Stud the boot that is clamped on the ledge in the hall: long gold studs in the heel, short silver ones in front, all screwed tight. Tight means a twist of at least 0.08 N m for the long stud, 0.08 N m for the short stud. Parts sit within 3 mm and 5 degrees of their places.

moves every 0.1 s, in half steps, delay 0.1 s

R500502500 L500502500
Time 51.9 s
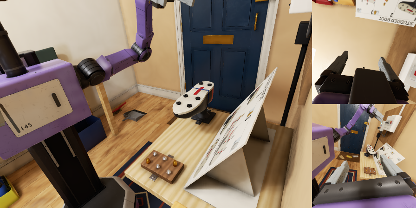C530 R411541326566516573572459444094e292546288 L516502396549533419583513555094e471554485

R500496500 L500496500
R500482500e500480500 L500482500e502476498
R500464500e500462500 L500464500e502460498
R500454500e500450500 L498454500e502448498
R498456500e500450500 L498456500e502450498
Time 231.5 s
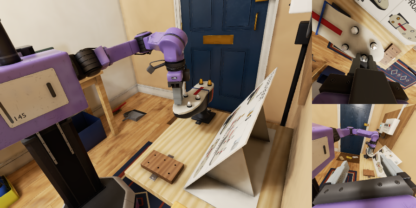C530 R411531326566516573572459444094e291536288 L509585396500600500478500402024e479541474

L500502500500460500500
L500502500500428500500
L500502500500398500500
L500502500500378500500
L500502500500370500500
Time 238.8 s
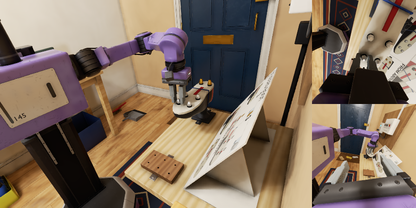C530 R411531326566516573572459444094e292536288 L509585396500600501596501471024e479542473

L500502498500368500500
L500502500500368500500
L500504500500368498500
L500504500500366498500
L498502500500366500500e502508502
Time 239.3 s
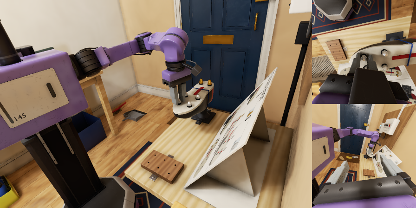C530 R411531326566516573572459444094e292536288 L509585396500600500573500569024e479542474

L500502500500368500500
L500502500500368500500
L500502500500368500500
L500502500500368500500
L500502500500368500500
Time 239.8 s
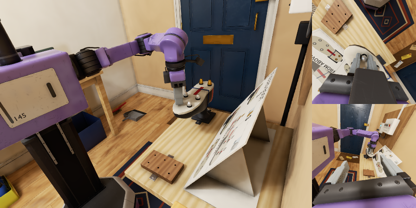C530 R411531326566516573572459444094e291536288 L509585396500600500477500597024e479543474

L500502500500366500500
L500502500500366500500
L500502500500368500500
L500502500500368500500
L500502500500372500500
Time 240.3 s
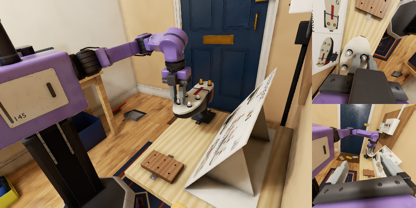C530 R411531326566516573572459444094e291536288 L509585396500600499404501529024e479543474

L498502500500390500500
L498502500500416500500
L500502500500450500500
hold
hold
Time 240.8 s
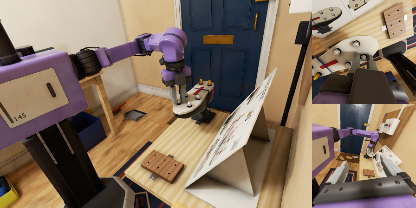C530 R411531326566516573572459444094e291536288 L509585396501600500405501470024e479543474

L500504500500500500486
hold
hold
hold
L500504500500504500500
L500504500500526500500
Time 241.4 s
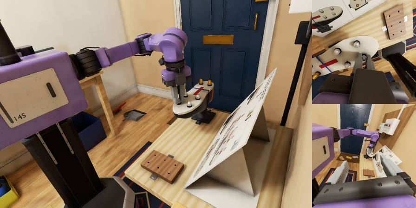C530 R411531326566516573572459444094e291536288 L509585396501600500405501470014e479543474

L500504500500554500500
L500504500500586500500
L500504500500610500500
L500504500500624500500
L500504500500628500500
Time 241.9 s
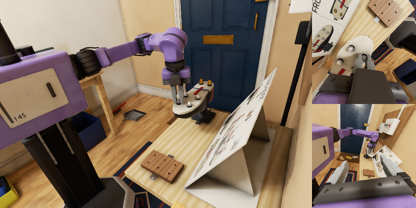C530 R411531326566516573572459444094e291536288 L509585396500600499407500536014e479543474

L500504500500628500500
L500504500500628500500
L500504500500628500500e502502500
L500504500500628500500
L500504500500626500500
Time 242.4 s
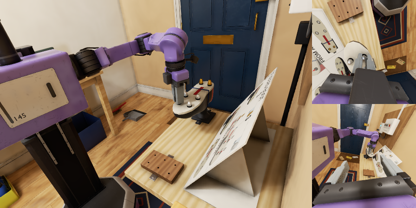C530 R411531326566516573572459444094e291536288 L509585396499600500481500598014e479543474

L500504500500626500500
L500504500500628500500
L500504500500628500500
L500504500500628500500
L500504500498628500500
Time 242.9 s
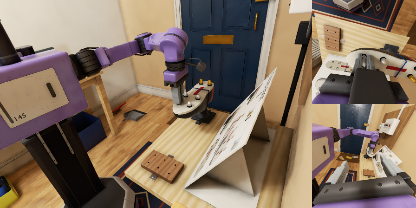C530 R411531326566516573572459444094e292536288 L509585396499600501572500569014e479542473

L500504500498628500500
L500504500500628500500
L500504500500628500500
L500504500500628500500
L500504500500628500500e502504500
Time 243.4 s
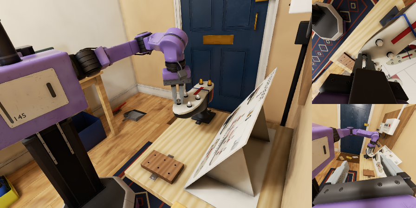C530 R411531326566516573572459444094e291536288 L509585396500600500597500475014e479542474

L500504500500628500500
L500504500500628500500
L500504500500626500500
L500504500500614500500
L500504500500600500500
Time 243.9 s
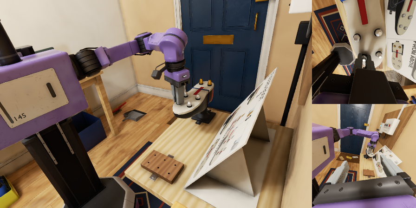C530 R411531326566516573572459444094e291536288 L509585396501600500533500406014e479542474

L500504500500578500500
L500504500500558500500
L500504500502532500500
hold
L500502500500504500500
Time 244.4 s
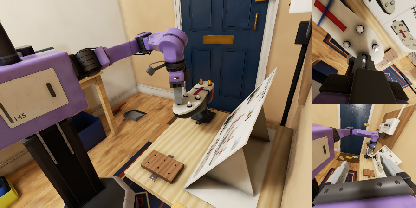C530 R411531326566515573572459444094e291536288 L509585396501600500493501400014e479542474

hold
hold
L500502500500502500512
hold
hold
hold
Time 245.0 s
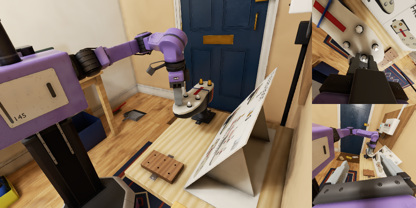C530 R411531326566516573572459444094e291536288 L509585396501600500492500400026e479542474

L500498500
L500476500
L502448500500494498500
L506432505493464491500
L513432511486432479500
L520444520480410474500
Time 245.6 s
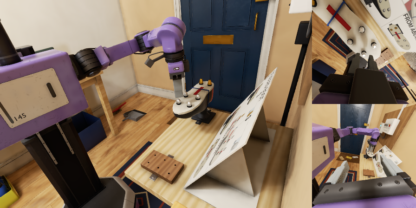C530 R411531326566515573572459444094e292536288 L510575397506600497511497401026e478541475

L526452524474402472500
L531462530470402474500
L533468531466404475500
L533472535464410477500
L529476536466420479500
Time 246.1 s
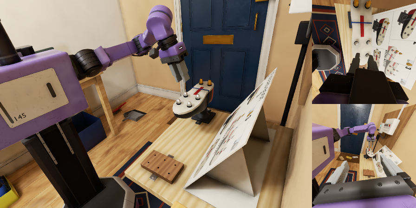C530 R411531326566516573572459444094e292536288 L517565404533594489572468439026e473546483

L525480530472440482500
L518486523481460488500
L511492513489478493500
L504498506
hold
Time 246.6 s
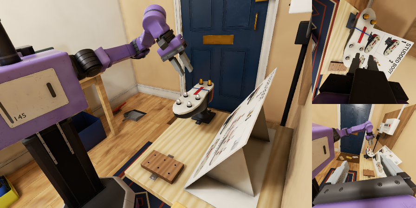C530 R411531326566516573572459444094e292536288 L520562408545588488583454469026e469550486

hold
hold
hold
hold
hold
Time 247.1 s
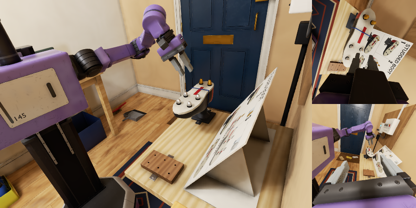C530 R411531326566516573572459444094e291536288 L520562408545589488583454469026e469550486

hold
hold
hold
hold
hold
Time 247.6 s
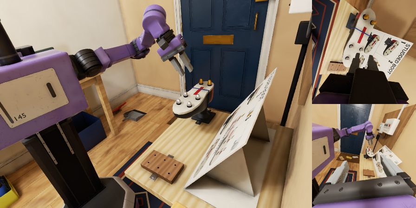C530 R411531326566516573572459444094e291536288 L520562408545589488583454469026e469550486

done
